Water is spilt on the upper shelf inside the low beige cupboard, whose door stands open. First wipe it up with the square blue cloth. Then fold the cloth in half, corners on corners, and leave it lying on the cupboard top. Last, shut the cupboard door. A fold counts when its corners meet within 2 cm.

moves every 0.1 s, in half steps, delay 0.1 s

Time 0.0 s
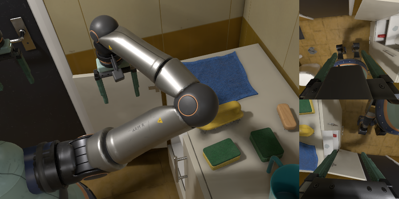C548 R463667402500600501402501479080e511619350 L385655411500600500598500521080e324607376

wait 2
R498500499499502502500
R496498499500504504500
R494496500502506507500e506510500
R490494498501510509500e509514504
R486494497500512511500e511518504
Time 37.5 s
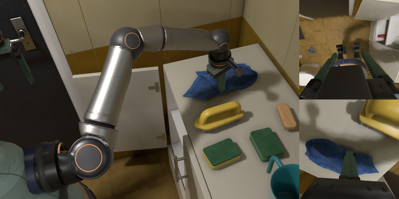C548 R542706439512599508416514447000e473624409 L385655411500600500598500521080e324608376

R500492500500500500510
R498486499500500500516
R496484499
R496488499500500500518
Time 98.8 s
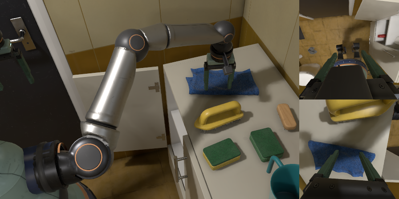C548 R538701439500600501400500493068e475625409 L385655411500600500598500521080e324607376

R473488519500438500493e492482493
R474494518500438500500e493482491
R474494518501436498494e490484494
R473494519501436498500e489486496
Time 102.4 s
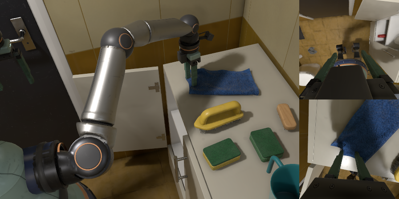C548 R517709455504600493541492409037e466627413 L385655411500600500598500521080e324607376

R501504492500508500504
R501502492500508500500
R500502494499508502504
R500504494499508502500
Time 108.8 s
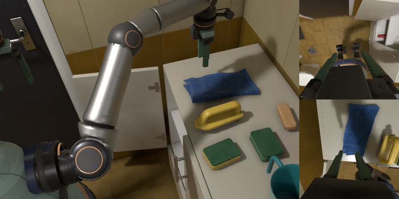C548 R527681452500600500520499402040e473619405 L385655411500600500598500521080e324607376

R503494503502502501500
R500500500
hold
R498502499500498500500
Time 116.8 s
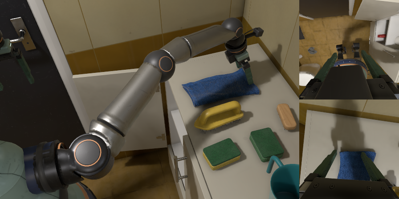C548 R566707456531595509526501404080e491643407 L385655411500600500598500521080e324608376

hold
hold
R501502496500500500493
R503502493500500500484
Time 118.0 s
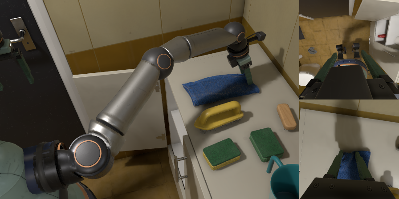C548 R567708452531595509526500404038e490641407 L385655411500600500598500521080e324608376

R503502493
R503500493
hold
R501502498
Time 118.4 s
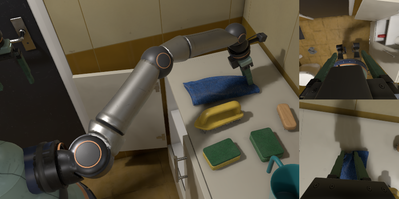C548 R568708450531595509526500404030e490640406 L385655411500600500598500521080e324608376

hold
R500502500500500500503
R500502500500500500503
hold
R500500500507498503500
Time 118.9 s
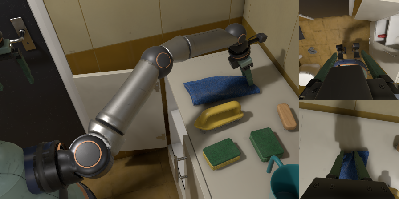C548 R568708450531595509526500404032e490640407 L385655411500600500598500521080e324608376

R498498499517496505500
R498496499523492507500e514456471
R500494500526490510500
R500494500528490511500
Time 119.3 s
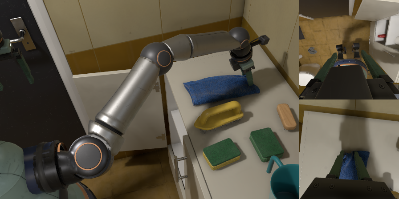C548 R567707450528594520530511405033e491634403 L385655411500600500598500521080e324608376

R498492499529490509503
R497492501527492508500
R497496501522494509500
R498498499515496506497
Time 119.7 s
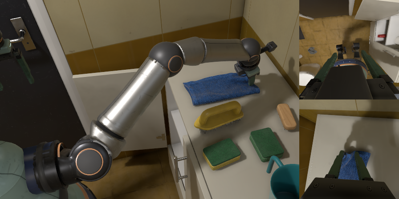C548 R567705450518589541534533412036e498627394 L385655411500600500598500521080e324608376

R500498500506498502490
hold
R500500500500500500509
R500500500
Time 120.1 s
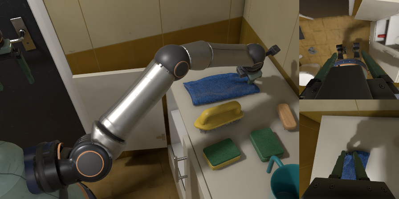C548 R567705450515587547535539415026e500626390 L385655411500600500598500521080e324608376

hold
hold
hold
R500502504493500497508
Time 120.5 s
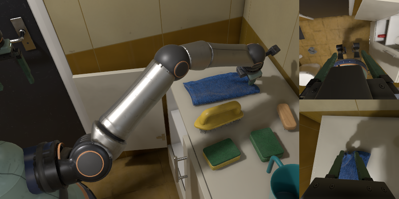C548 R567705450515587547535540415035e500626390 L385655411500600500598500521080e324608376

R499502508486502492518
R498504510482504491500
R498506510480504490512
R497506512480502490500
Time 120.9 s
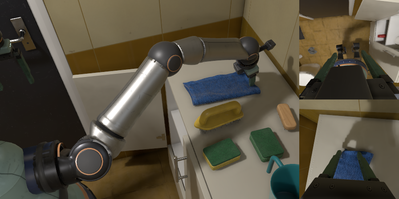C548 R567705451520590539535530412053e496628395 L385655411500600500598500521080e324608376

R497506512480504490510
R499506513481506493500
R502506512485510494508
R502504512487516495500
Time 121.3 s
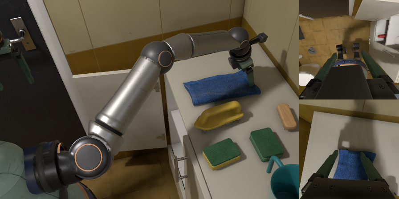C548 R566706454528593523533513407075e491633403 L385655411500600500598500521080e324608376

R503504508486520497500
R508504507491524496500
R512504503495530496500
R513500501497532497500
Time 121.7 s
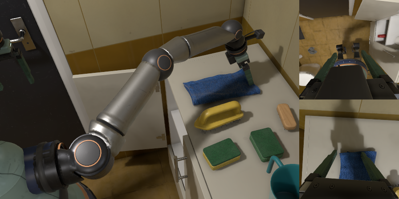C548 R568707456534593509517503402079e490642407 L385655411500600500598500521080e324608376

R511500500497530497489
R509502495498524495500
R506502491498518495485
R502500494497512497500e515522489
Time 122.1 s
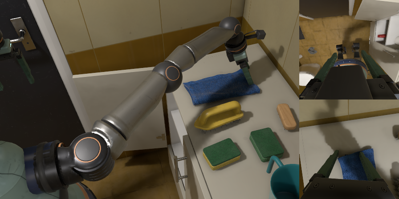C548 R570707455539592499496501400064e496653405 L385655411500600500598500521080e324608376

R503500493497510497500e522524483
R502500494e513514488
R501500498500502500500
hold
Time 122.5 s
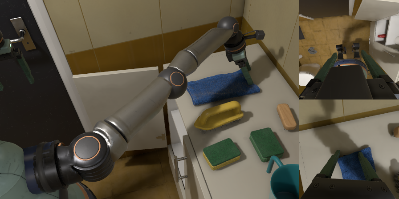C548 R570707454541591496490500400061e499656403 L385655411500600500598500521080e324608376

R500500500
hold
R500502504502494501500e473474519
R497502501502486501496e450444538
R493498497500480500500
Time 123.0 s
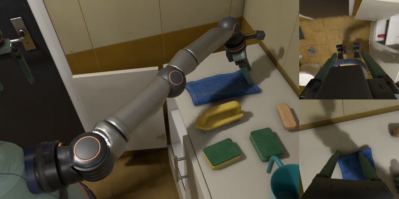C548 R570707454540591496490500400061e497654404 L385655411500600500598500521080e324608376

R491498496502476501500
R493500495506472502497
R493498495509470506492
R493498495510474506500
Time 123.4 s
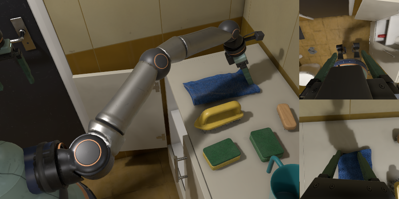C548 R568707453539592506510502401054e488642409 L385655411500600500598501521080e324608376

R495500496510478506497
R497500497508482507500
R498498495506486507500
hold
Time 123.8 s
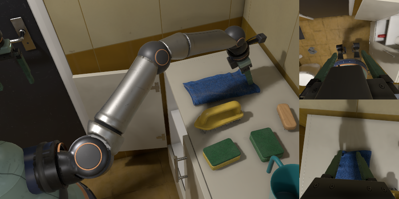C548 R567707453533593518526509404046e490634405 L385655411500600500598500521080e324608376

hold
hold
R503502499496510499497
R505504498493522497500
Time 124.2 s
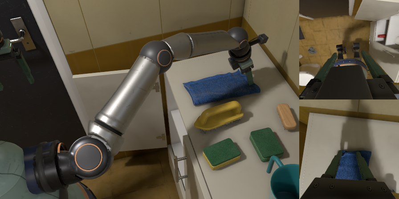C548 R567706452530593521530512405046e490633403 L385655411500600500598500521080e324608376

R507504498489528496500
R507504498489528496496
R505504498489524496500
R503504497486516497497
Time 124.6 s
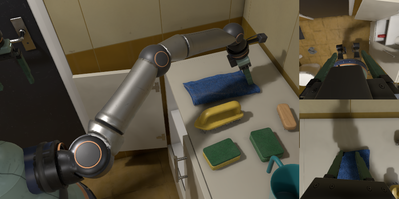C548 R568707452535593508512504401039e489640407 L385655411500600500598500521080e324608376

R501502496490502498500
R498502495496490499500
R497500497496490499500
R498502499493494497500
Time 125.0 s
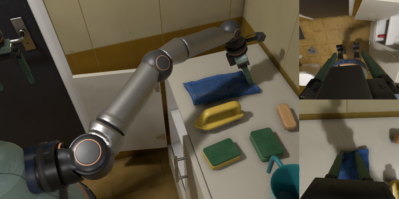C548 R569708451537593500507498400036e489644408 L385655411500600500598500521080e324608376

R500506500491498496500
R497504501491502496500
hold
R500502500497502501500
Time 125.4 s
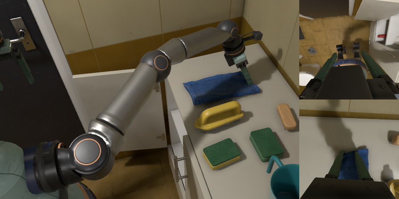C548 R568708451540592496510491401036e489646409 L385655411500600500598500521080e324608376

hold
R501504498500500500500
R500502500
hold
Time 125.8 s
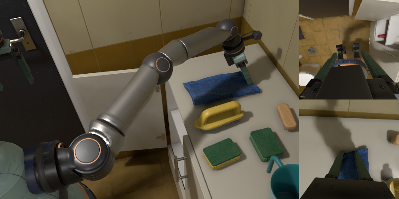C548 R568708451540591494509490401036e489647409 L385655411500600500598500521080e324608376

hold
R500504500
R503504499500500500503
R501504498
R501506496500500500505
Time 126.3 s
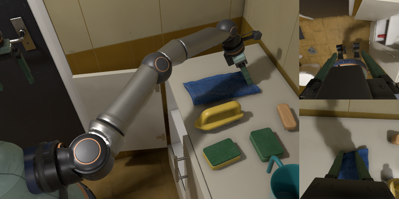C548 R568708451540591495509490401038e489647409 L385655411500600500598500521080e324608376

R501504496501500503500
R501506496501500503505
R502506494
R500504494500500500504
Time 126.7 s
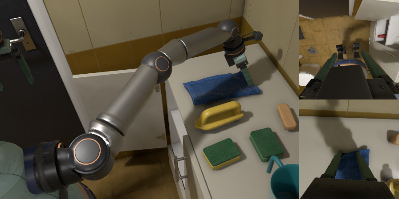C548 R568708450539592495509491401048e489646409 L385655411500600500598500521080e324608376

R501504492501500503500
R500506494501500503504
R503506493
R502504494
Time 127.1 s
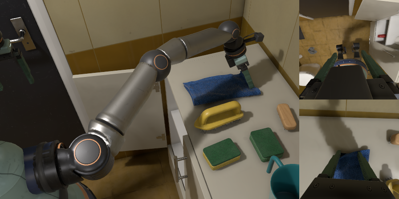C548 R568708449539592496509492401055e489645409 L385655411500600500598500521080e324608376

hold
hold
hold
R501506496499500502504
R500504494499500502507
